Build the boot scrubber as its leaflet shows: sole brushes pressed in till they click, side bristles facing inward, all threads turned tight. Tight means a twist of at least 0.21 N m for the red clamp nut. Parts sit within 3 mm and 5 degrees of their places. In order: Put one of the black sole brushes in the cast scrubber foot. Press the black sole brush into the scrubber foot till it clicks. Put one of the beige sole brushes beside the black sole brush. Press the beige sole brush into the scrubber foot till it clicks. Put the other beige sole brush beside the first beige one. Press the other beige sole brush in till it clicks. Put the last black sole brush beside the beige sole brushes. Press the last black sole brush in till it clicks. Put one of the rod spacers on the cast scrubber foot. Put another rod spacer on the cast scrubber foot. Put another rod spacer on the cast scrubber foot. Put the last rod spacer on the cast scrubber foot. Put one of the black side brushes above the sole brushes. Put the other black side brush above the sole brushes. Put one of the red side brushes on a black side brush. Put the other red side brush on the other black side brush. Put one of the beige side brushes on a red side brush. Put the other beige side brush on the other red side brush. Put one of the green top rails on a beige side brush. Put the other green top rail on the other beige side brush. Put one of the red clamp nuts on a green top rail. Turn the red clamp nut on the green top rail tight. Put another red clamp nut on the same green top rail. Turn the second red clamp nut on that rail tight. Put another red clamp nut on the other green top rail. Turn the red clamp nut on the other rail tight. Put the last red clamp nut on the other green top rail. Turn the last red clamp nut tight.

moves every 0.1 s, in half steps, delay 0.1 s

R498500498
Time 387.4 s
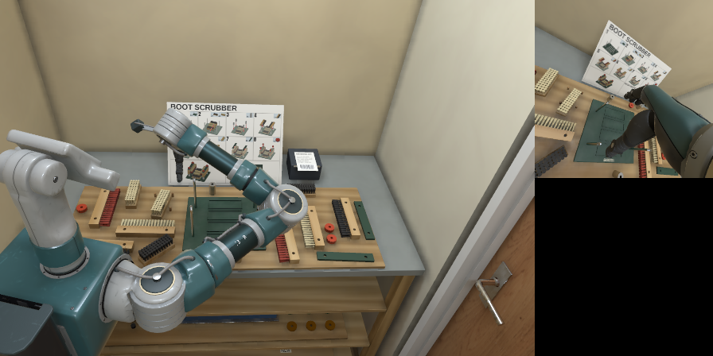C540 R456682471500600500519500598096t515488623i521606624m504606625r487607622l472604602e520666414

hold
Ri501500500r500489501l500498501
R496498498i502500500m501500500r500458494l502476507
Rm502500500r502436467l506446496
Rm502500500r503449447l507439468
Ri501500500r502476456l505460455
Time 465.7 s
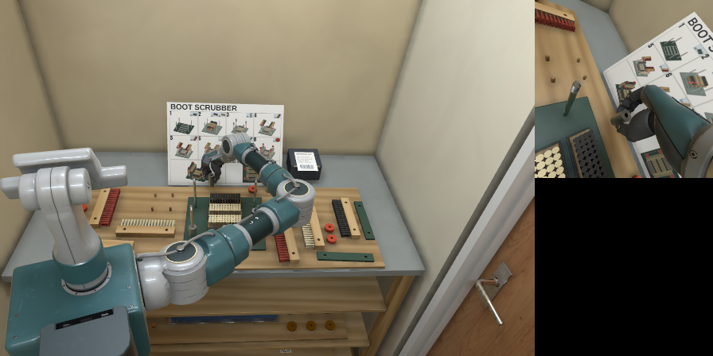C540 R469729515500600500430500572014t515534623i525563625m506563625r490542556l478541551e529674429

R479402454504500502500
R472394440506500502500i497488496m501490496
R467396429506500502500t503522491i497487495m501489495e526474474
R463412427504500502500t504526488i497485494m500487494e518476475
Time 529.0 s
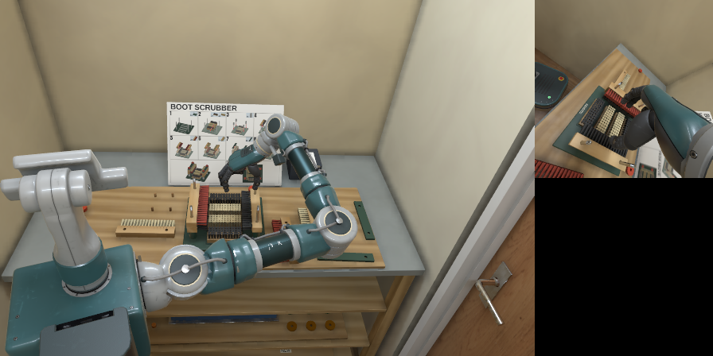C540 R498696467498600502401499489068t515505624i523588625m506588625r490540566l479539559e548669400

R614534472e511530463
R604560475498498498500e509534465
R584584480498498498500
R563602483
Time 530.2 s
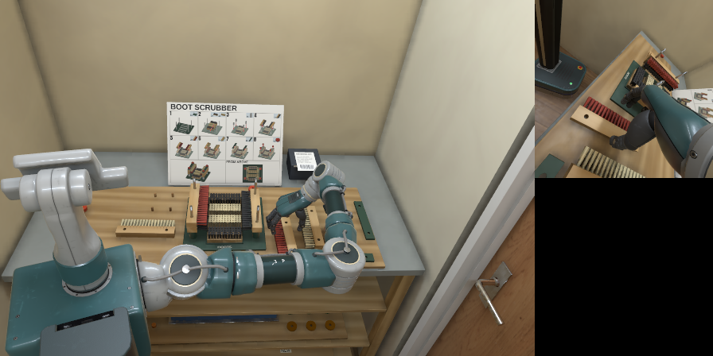C540 R532730460499600501401499487068t515505624i523588625m506588625r490540566l479539559e552679386

R498498498
hold
R498506498500498500500
R500520498
R500532498
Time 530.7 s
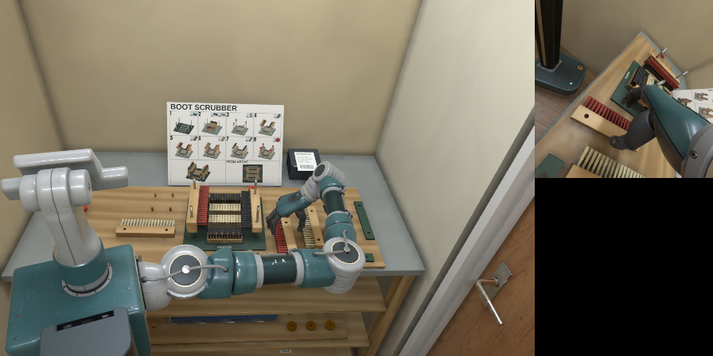C540 R532731460499600501401500486068t515505624i523588625m506588625r490540566l479539559e552679386

R500536498
R498536498
R498532498
R498524496
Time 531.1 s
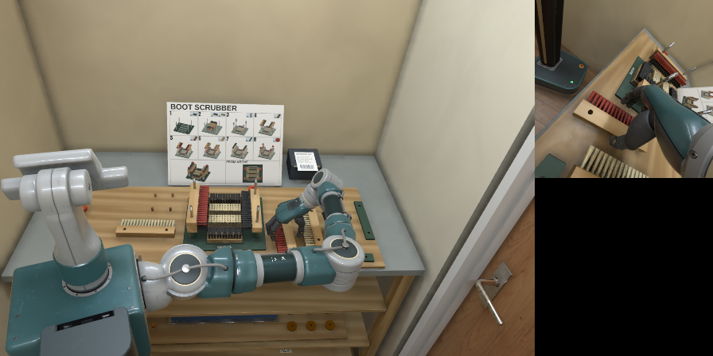C540 R532738460500600500401500486068t515505624i523588625m506588625r490540566l479539559e552678387

R498516498
R498510498
hold
hold
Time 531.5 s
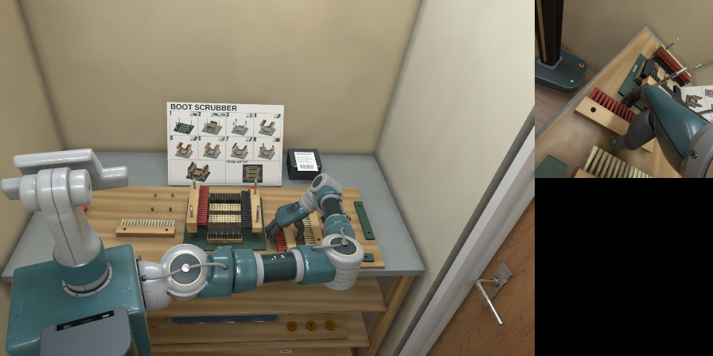C540 R532742460500600501401500486068t515505624i523588625m506588625r490540566l479539559e552678388

hold
Rt500505500i500495500m500495500
hold
Rt500505500i500495500m500495500
Rt500505500i500495500m500495500
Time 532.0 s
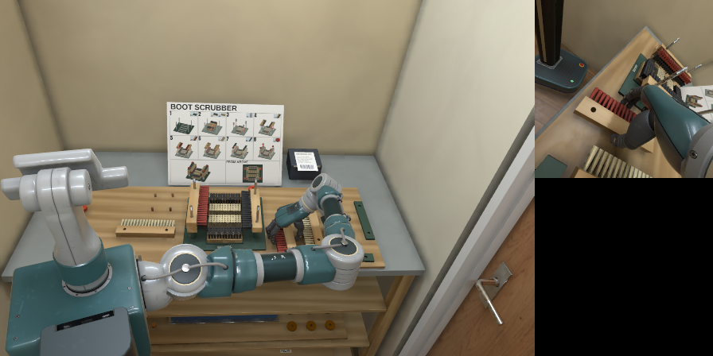C540 R532742460500600501401500486061t515509624i523584625m506585625r490540566l479539559e552678388

Rt500500501i501500500m500499500
Rt501518498i500492499m500492498r500500498l500500499
Rt503536492i499483498m500484496r500500497l501500497
Rt504549484i498476496m500477493
R498494498t504545486i498477496m500478494r500500497l501501497
R498486498t503541488r500500497l501500498
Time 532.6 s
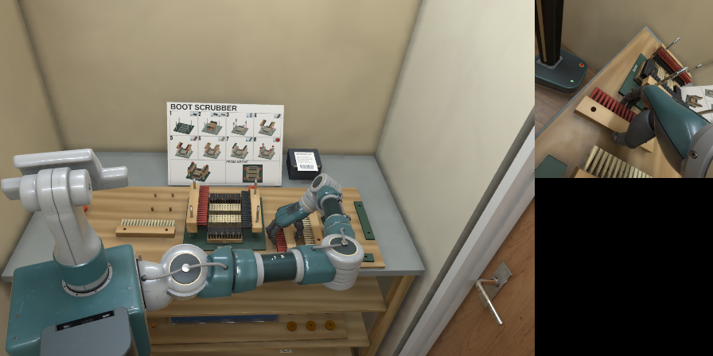C540 R532742460500600501401500486054t515513625i524582625m506582625r490540564l479539557e552678388

R498478498t502534491i498481497m499482496l500500498
R498470496t502526494i498485498m499486497r500500497l500500498
R498464496t501518497i499489499m499490498l500500498
R498464498t501513498i499492499m500492499r500500497l500501498
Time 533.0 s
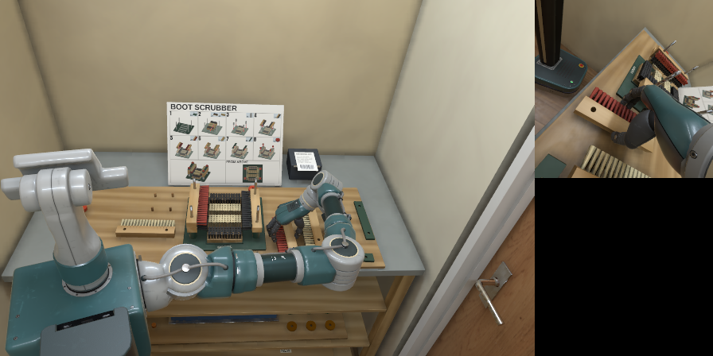C540 R532738460499600501401500486054t515513625i524582625m506582625r491540561l479540555e552678387

R498472498t501510499i500494500m500494500l500501498
Rt500508500i500495500m500495500r499501498
Rt500512499i499494500m500494499l500501499
R498498498t501520498i499490499m500491498r499502500
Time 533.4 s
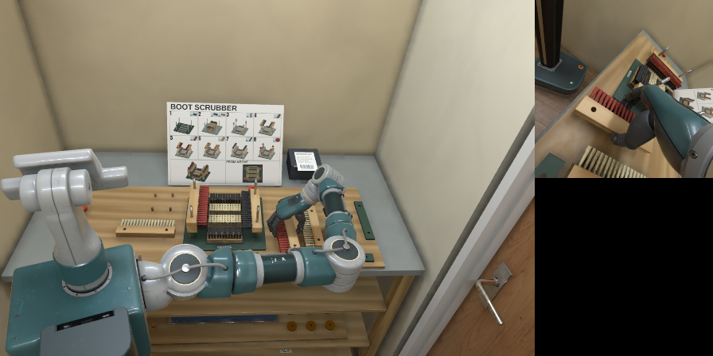C540 R532733460499600501401500486056t515511624i524582625m506582626r490540558l479541552e552678386

Rt502529494i499486498m500486496r500502500
Rt503534493i499484498m500484496r500502499
Rt502533493
R498482498t502529494i499485498m500486497
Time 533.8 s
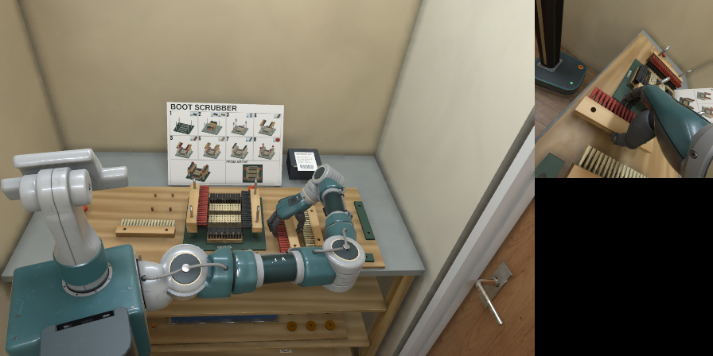C540 R532733460499600501401500486054t515512624i524581625m506581625r490542557l478541552e552678386

R496454500t502526495i499487498m500488497
R486422505t501522497i499489499m500489498l500501499
R473396512t501519497i499491499m500491498
R458388523500502500500t501517498m499492499
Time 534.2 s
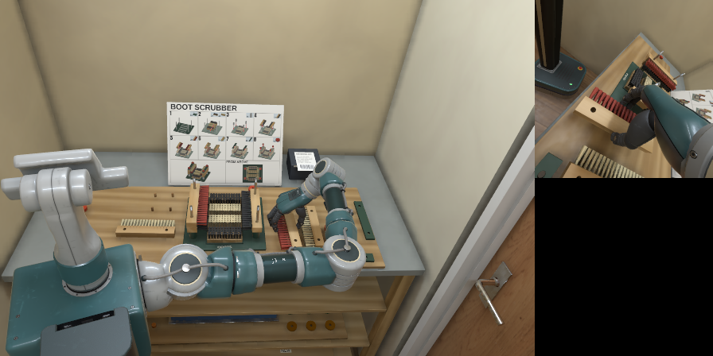C540 R531725460499600501401499486054t515512624i524581625m507581625r490543557l478542551e552678387

R443394534502504500500t501516498i499493499m499493499
R427410545502506500500
R414426552502506500500t501520497i499490499m500491498
R412454554502506502500t502523497i499488499m500489498
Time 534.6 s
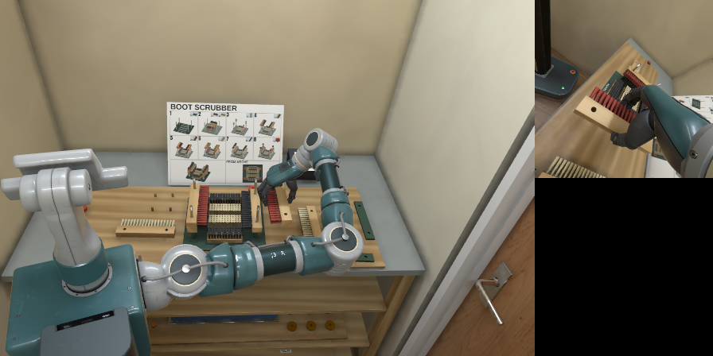C540 R521704467499600502401499489055t515512624i524582625m506582625r490543556l478542551e550672395

R420484546502506502500t502524496m500488497
R443510534
R467524518
R486526505
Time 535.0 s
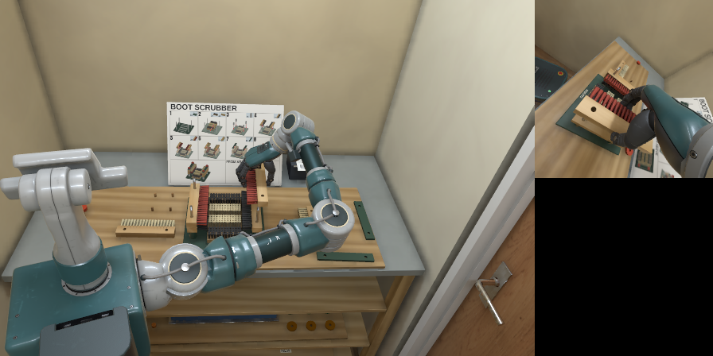C540 R505699477499600502400499492054t516512624i524581625m506581625r490543556l478542551e546666405

hold
hold
hold
Rt501523497m500489498
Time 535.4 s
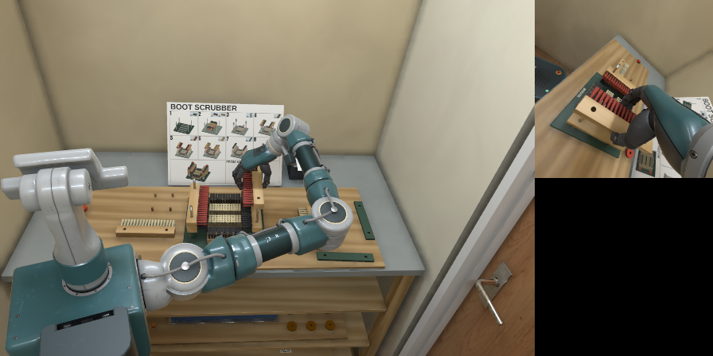C540 R503703478498600503400499492054t516512624i524581625m506581625r490543556l478542551e546666405

R498500498
R500506498
R500512498500498498500
R500514498t501522497i499489499m500490498r500500499
R498514498
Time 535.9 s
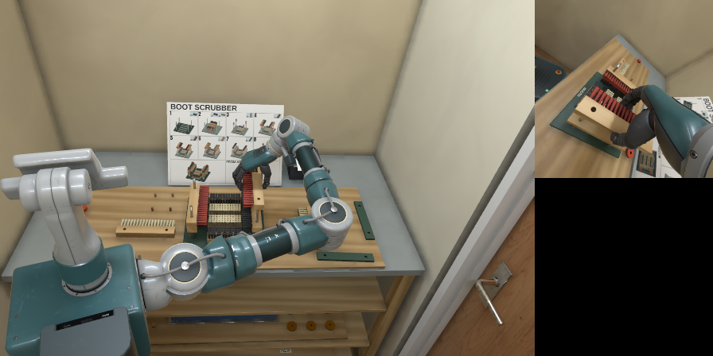C540 R503704478498600503400499492054t516512624i524581625m506581625r490543556l478542551e546666405

R498518496
R498522496t501523496m500489498
R498538496
R498552498
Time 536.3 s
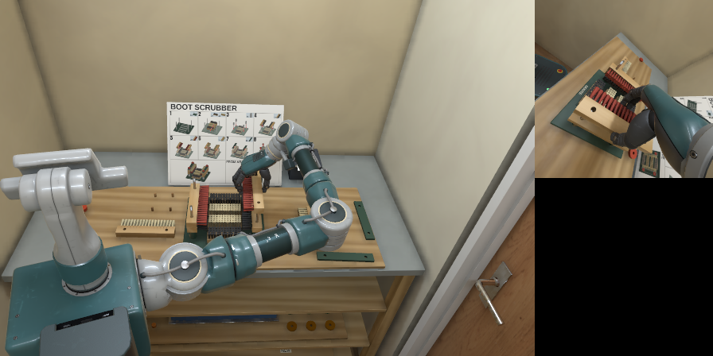C540 R503708479499600503400499491055t516512624i524581625m506581625r490543556l478542550e546667405

R498562496
R498560498
R498542496
R498520496
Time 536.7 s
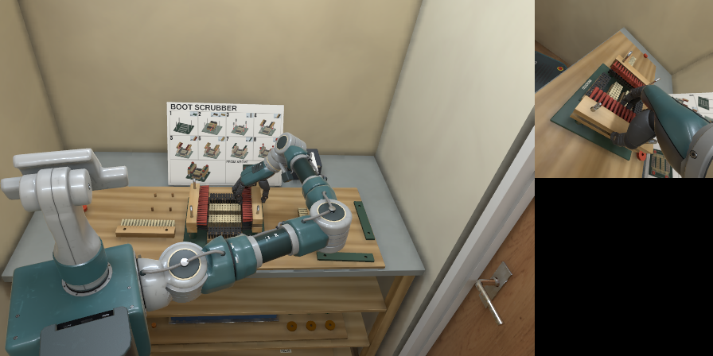C540 R503720479499600502400499492054t516512624i524582625m506581625r490543556l478542550e546668405

R498506496t500522497
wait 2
Rt500511499i500494500m500495499
Rt500501500i500501500m500500501
Rt500499500m500501500
Rt500499500i500502500m500502500
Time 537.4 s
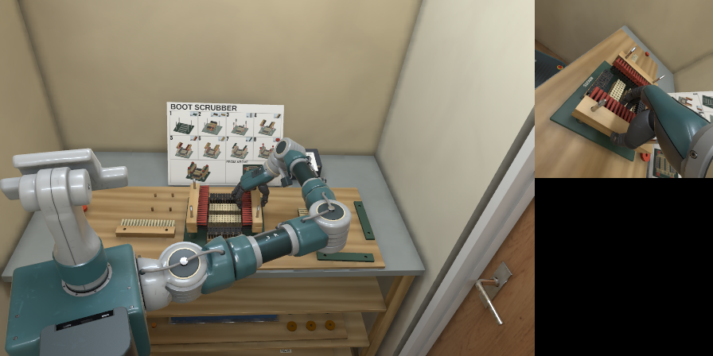C540 R503723479499600503400499492057t516510624i524582625m506582626r490543556l478542550e546668405

Rt500498500i500502500m500502499
Rt500498500i500503500m500503500
Rt500497500i500503500m500503500
Ri500502500r500499502l500498502
R498482498r500499504l500499503
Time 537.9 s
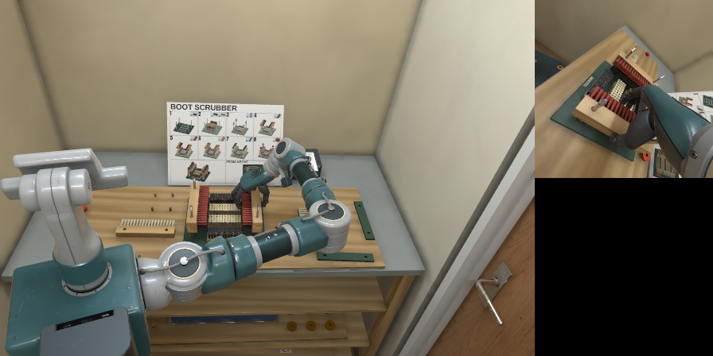C540 R503723479499600503400499492063t516508624i524586625m506586625r490543556l478542550e546668405

R498452498t499500500r500497505l501498506
R478428494500512500500t499499500i500502500m500502500r500499506l501498504
R443422488500532500500l500500502
R407430481500552500500t500499500r500500504l501499503
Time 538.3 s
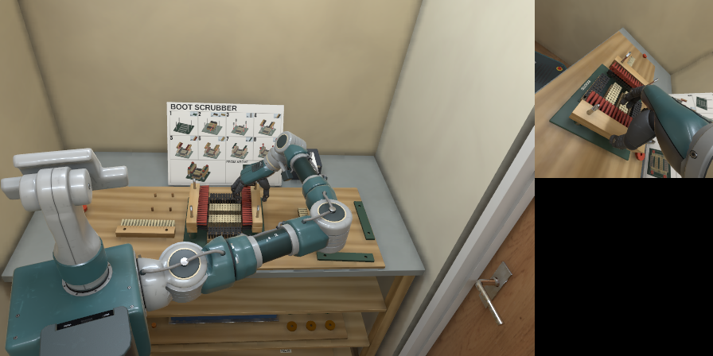C540 R502715478499600503400499494065t515506624i524587625m506587625r490540561l479540556e546668404

R385444480500562500500r500500502
R377460479498566500500r500500502l501499503
R373472479498568502500
R373482477500570502500r500500501
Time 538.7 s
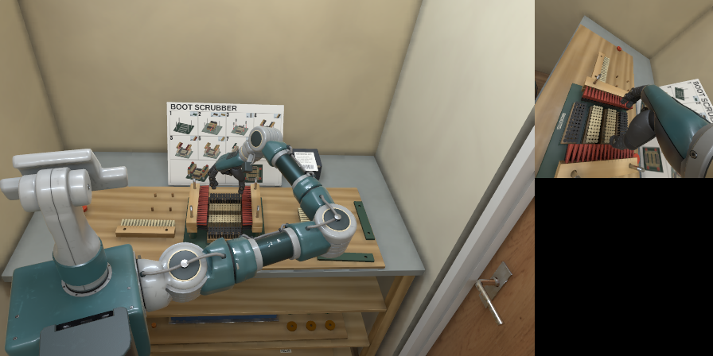C540 R481704475501600502406500533067t515506624i524588625m506588625r490540565l479539559e548668402

R377488477500568502500
R381496477500566502500
R383506480500564502500e446444576
R383516480500564502500e427432589
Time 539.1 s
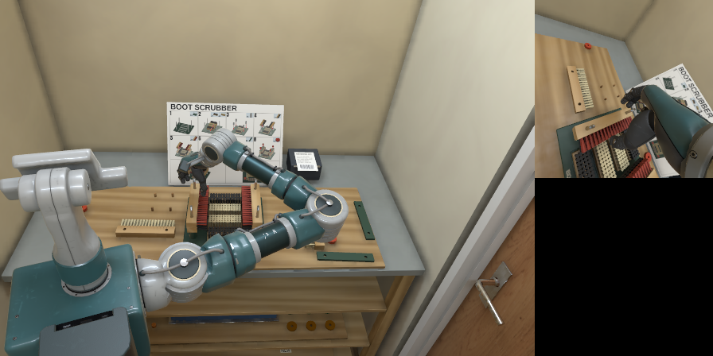C540 R457701471501600501431500572068t515506624i524588625m506588625r490540566l479539559e542664411

R383526482500566500500e398428603
R383548478500566502500e374448609
R395568482502560502500e364474600
R415584484500548502500e372500581
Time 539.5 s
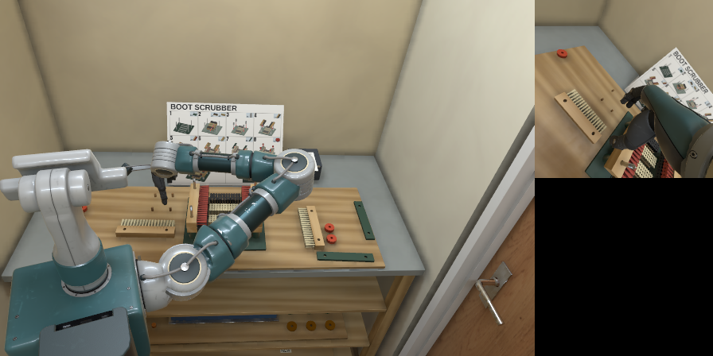C540 R433707468501600500469501595068t515506624i524588625m506588625r490540566l479539559e522650432

R443586488500534502500e404520557
R467578490500520502500e435530535
R486562493e469528518
R494542496500504500500
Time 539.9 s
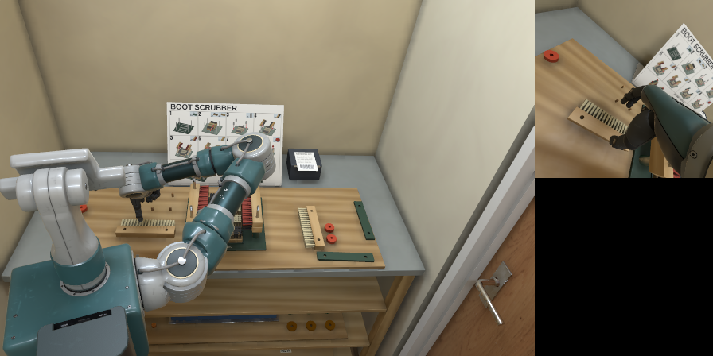C540 R420724466500600499494501600068t515506624i524588625m506588625r490540566l479539559e501652445

R498520498
hold
R498500498
hold
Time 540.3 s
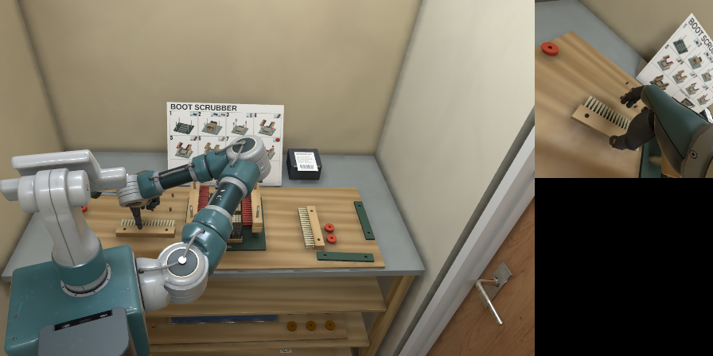C540 R419730466500600499496501600068t515506624i524588625m506588625r490540566l479539559e499655447

hold
R500508498e502500502
R500522498e500506504
R500532498e494514506
R500538496e498522504
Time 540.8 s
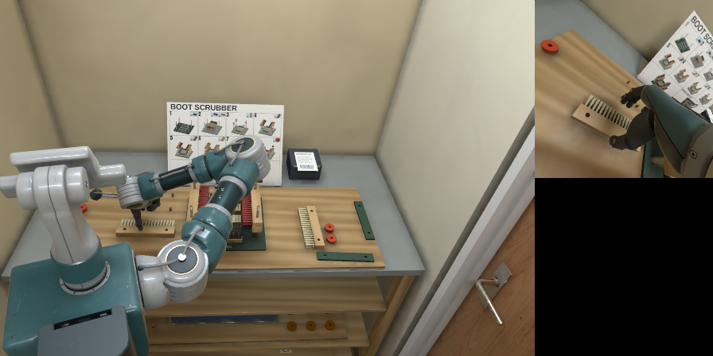C540 R419733466500600499496501600068t515506624i524588625m506588625r490540566l479539559e499655447

R500534498e496520504
R500534496e496520504
R498524498e494510504
R498520498e498512502
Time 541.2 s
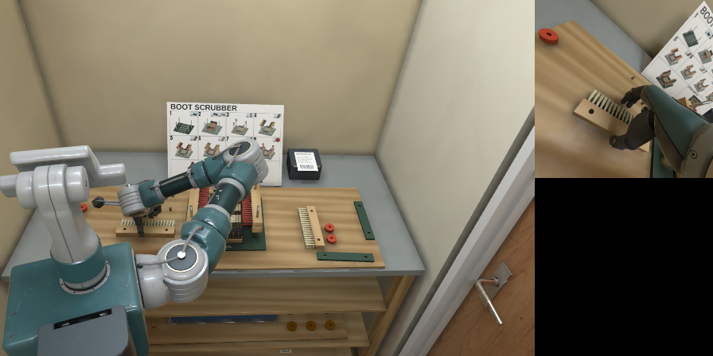C540 R420739466500600499496501600068t515506624i524588625m506588625r490540566l479539559e497659448

R498508498e502510500
R500502498e502502500
Re500496500
Ri500499500m500499500
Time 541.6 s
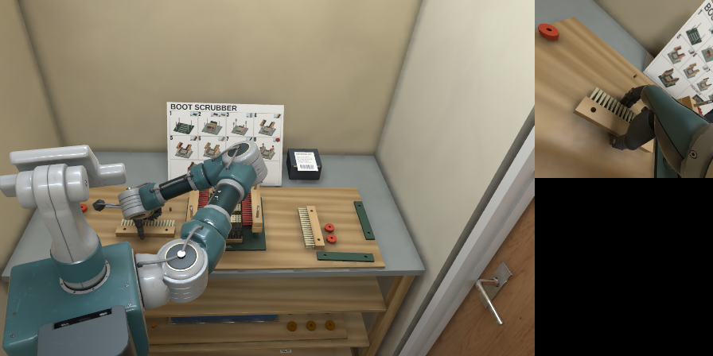C540 R420741466500600499496501600068t515506624i524588625m506588625r490540566l479539559e497660448

Rt500505500i500495500m500495500
hold
Ri500495500m500495500
Rt500504500i500495500m500495500
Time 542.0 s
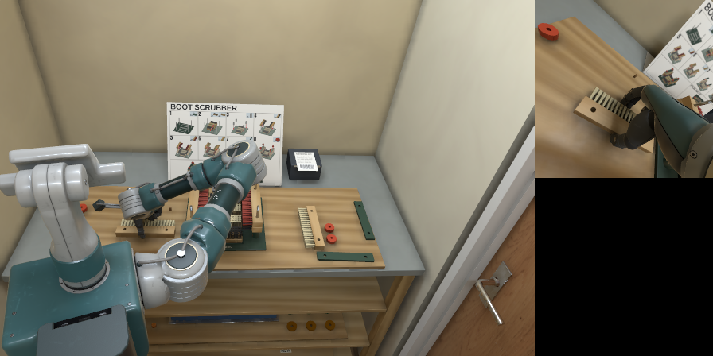C540 R420742466500600499496501600059t515510624i524584625m506584625r490540566l479539559e496660448

Rt500504500
Rt500510499i500496500m500496499
Rt502529495i499488499m500488497r500500497l500501498
Rt504545487i498479496m499479494l500500497
R498494498t504545486i498477495m499478493r500500497l501500497
R498486498t503542488i498476496m499477494r500500497l501501498
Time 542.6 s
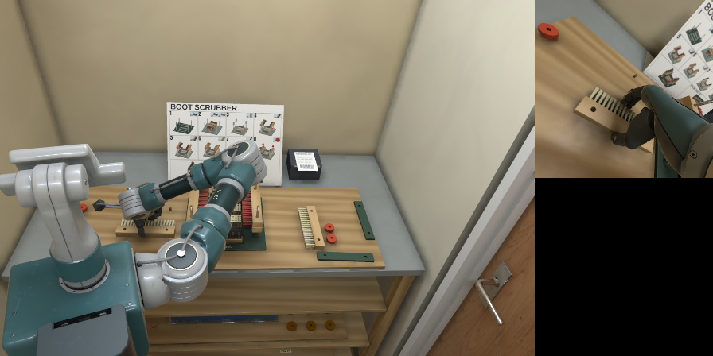C540 R420742466500600499496501600054t515513624i524582625m506582625r490540563l479539557e497660448

R498476498t502536491i499480497m500481495r500500497l501501498
R500468496t502528494i499485498m500485497r500500497l500500498
R498464496t501521497i499489499m500489498r500500497l500500498
R498466498t501516498i499492499m499492498l500500498
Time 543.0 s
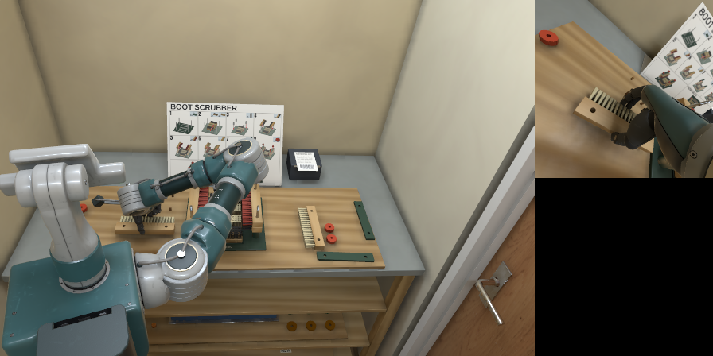C540 R420738466500600499496501600054t515512625i524581625m507581625r490540561l479540555e497658448

R498474498t501512499i499494500m499493499r500501497l500501498
Rt501509499i499495499m500495499l500501498
Rt501511499
Rt501517498i500492499m500492498r499502499
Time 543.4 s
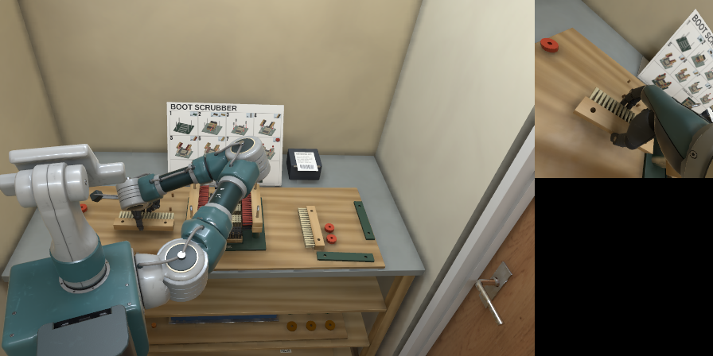C540 R420733466500600499496501600056t515511624i523581625m506581625r490541557l479541552e499656447

Rt502527496i499487499m499487498
R500492498t502532494i499484499m499485497l500501500
R502464502500504500500i499485498
R507434513502512500500t502529494e513466489
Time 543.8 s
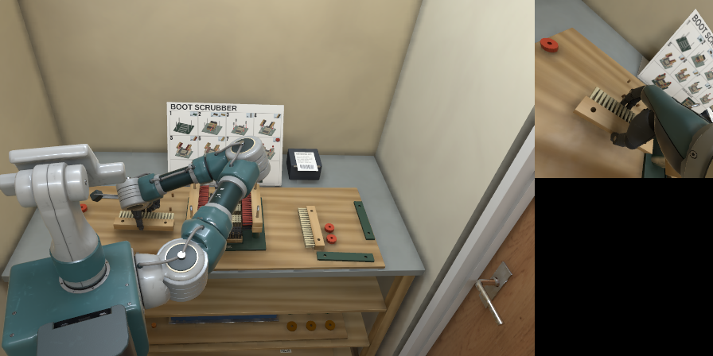C540 R420732466500600499496501600054t515512624i524581626m506581625r490543557l478541551e499656447

R522408532502526500500t501527495i499486498m500487497e517454483
R537398549500542498500t501525496i499488499m500488498l500500499e515454483
R552402562498560498500t501523497i499489499m500489498r500501499e511460487
R562416563498572498500t501520497i499491499m500491498e503468490
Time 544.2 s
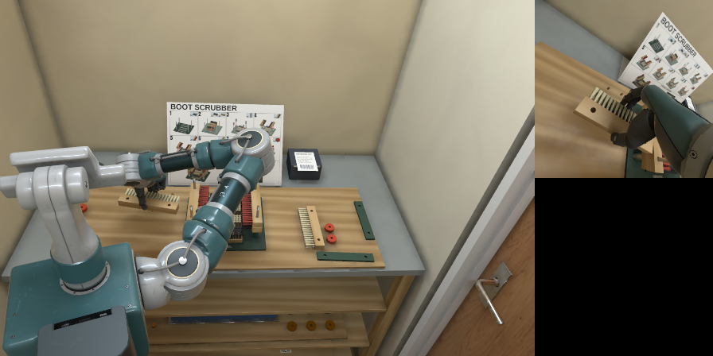C540 R425714473500600500518500598054t515511624i524581625m506581626r490543556l478542551e502648444

R568434555498576498500t501517498i499491499m500491498e498478494
R569446541498578498500t501516498i499492499m500492498e498484496
R573458523498578498500e498484496
R574468507500580498500t501519498i500491499m500491498e499470490
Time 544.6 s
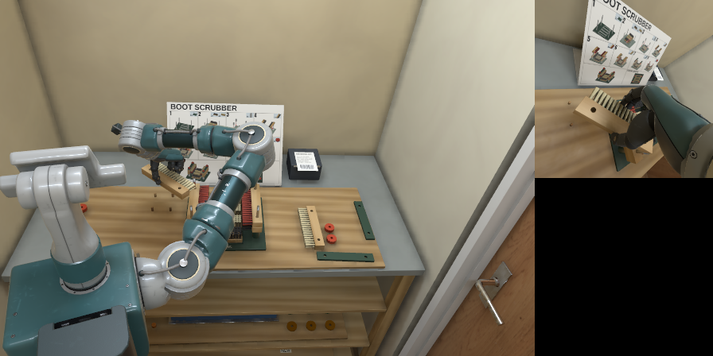C540 R439701484499600497565502576055t515511624i523581625m506581626r490543556l478542551e502643443

R575480491500580498500t501522497i500489499m500489498e503460484
R574490479500576498500t501524497e511474485
R566502471498566500500e517488487
R554514470498554500500t501523497e517492487
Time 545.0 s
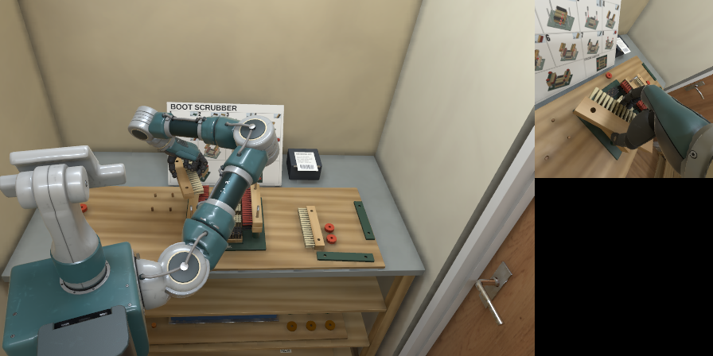C540 R454698482498600497595503532054t515511624i524581625m507581626r490543556l478542551e503637440

R536524475498538498500e513498493
R519526481500522498500e504506500
R507518490500510500500
hold
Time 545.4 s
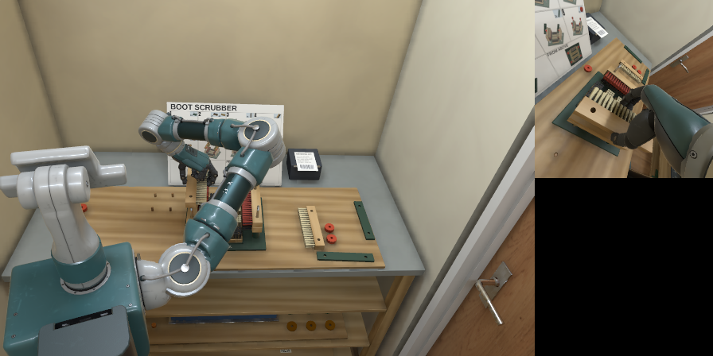C540 R461702478498600497600503508054t515512625i524581625m507581626r490543556l478542551e506636438

hold
R500498496500500498500
R498504496500502498500
R498512496500502496500
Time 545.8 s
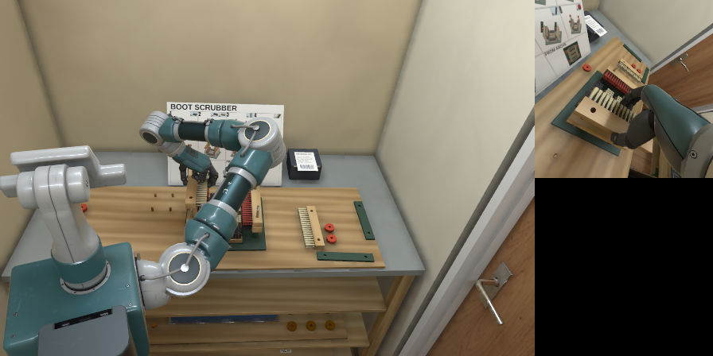C540 R461703478498600497600502507054t515512625i524581625m507581626r490543556l478542551e506636438

R498516498
R498516498
R498516496t502522497i498489499
R498520496
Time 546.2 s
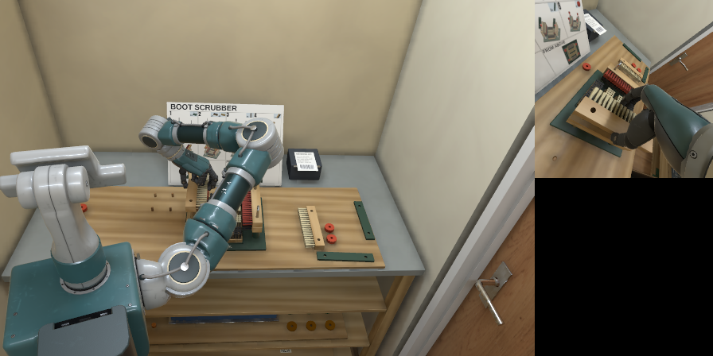C540 R461706478499600497600501507055t515512625i524581625m507581626r490543556l478542551e505638439

R498526496
R498532498
R498536498t502523496
R500536498
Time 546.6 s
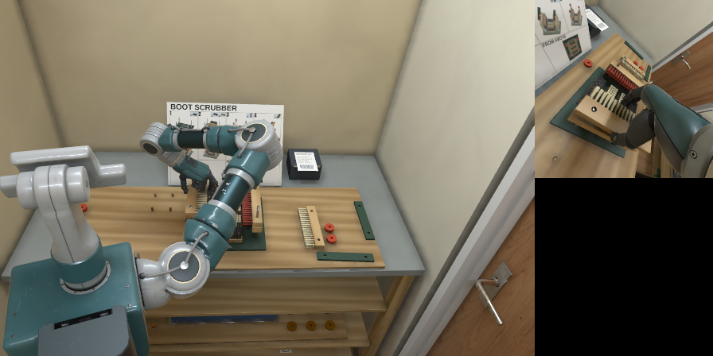C540 R461712478499600497600501507055t515511625i523581625m507581626r490543556l478542551e505640440

R500526498
R500514496
R498506496
Rt501522497
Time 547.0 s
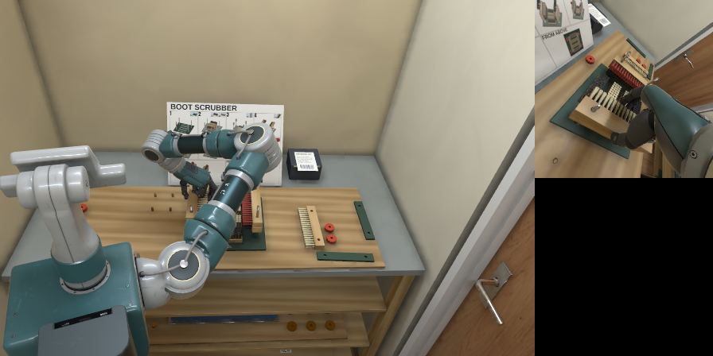C540 R461717478499600497600501507055t516512624i523581625m507581626r490543556l478542551e504643442

hold
Rt501520498i499489499
hold
Rt501510499i500495500m500495499
Rt500501500i500501500m500500501
Rt500499500m500501500
Rt500499500i500502500m500502500
Rt500498500i500502500m500502500
Rt500498500i500503500m500503500
Rt500496500i500503500m500503500
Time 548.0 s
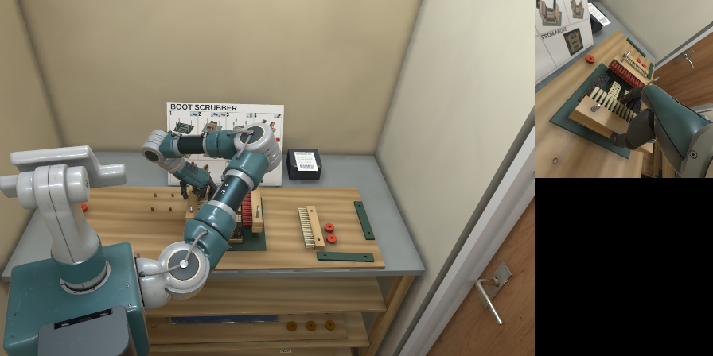C540 R461718478499600497600501507060t515509624i524584626m507584626r490543556l478542551e504643442

Rt500498500i500502500r500499502l500499501
R500482498r500498506l501498505
R500454498r500499504l501499504e503478490
R522440498t500502500i500499500m499498499r500498508l501498507
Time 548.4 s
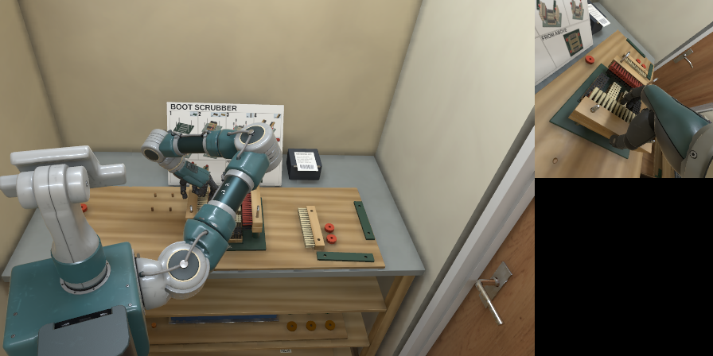C540 R461716478499600497600501507065t515506624i524586626m507586626r490542559l478540553e504642442

R560444496t500509500i500496500m499495499r500499504l501499504
R598466497t500503500i500499500m500498499r500499505l500499504
R617488496t500499500m500501500r500500502
R621504497502500500500l500500501e591530440
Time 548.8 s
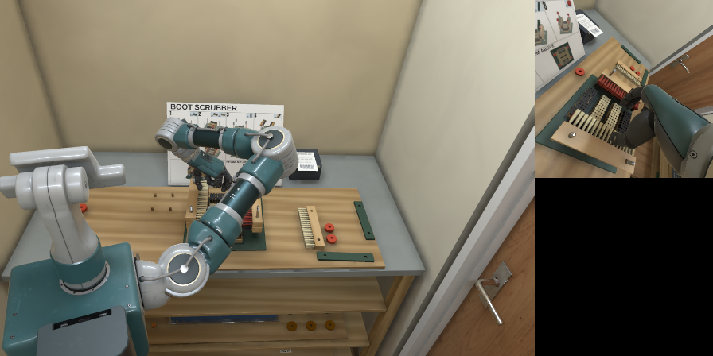C540 R475706478499600497600502507057t515511625i524584626m506583625r490541565l479539559e515640435

R619512497t500498500
R616516498502498498500
R619522497e575572435
R618524499e565578437
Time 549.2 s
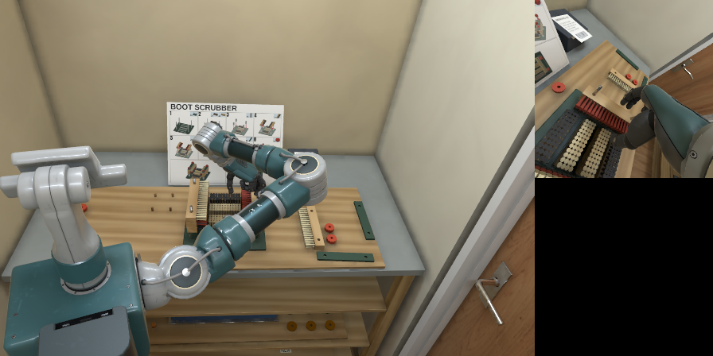C540 R500709478498600498600502508062t515508625i524585626m506585625r490541566l478539559e532648422

R619526497502500498500e557578434
R616528498
R617532496
R614536498502498498500
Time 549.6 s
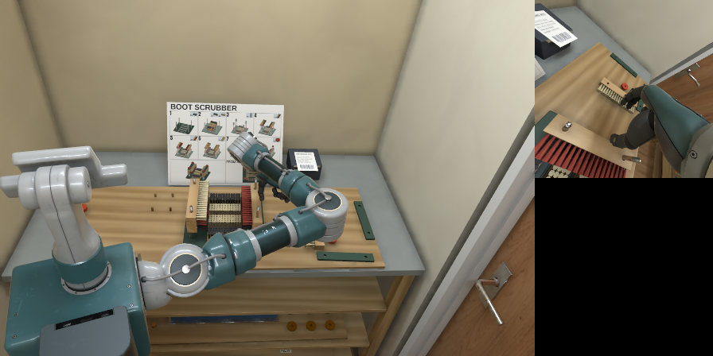C540 R524715477499600498600501508062t515508625i524585626m506585625r490541566l478539559e544663409

R612542498
R602544497
R584542498
R560538498
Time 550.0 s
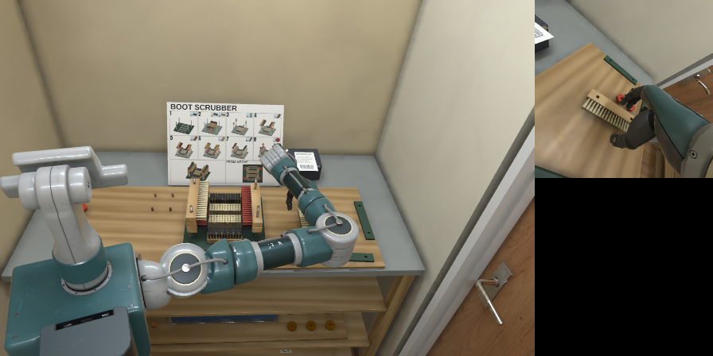C540 R546724477499600499600501509062t515508625i524585626m506585625r490541566l478539559e549671398

R536534501
R516524499502500500500
R504510498
hold
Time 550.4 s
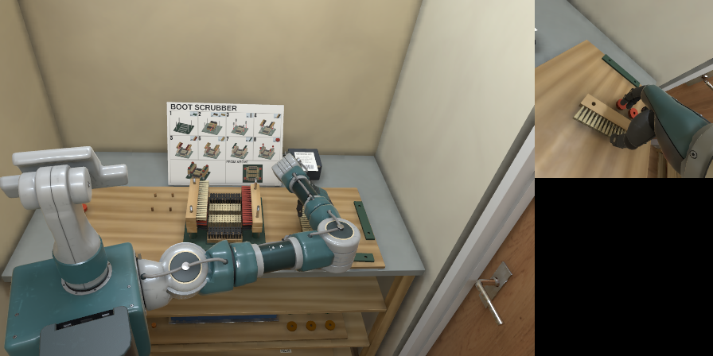C540 R553730477499600499600501509062t515508625i524585626m506585625r490541566l478539559e550672395

hold
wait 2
R500512498
R500526498
R500536498
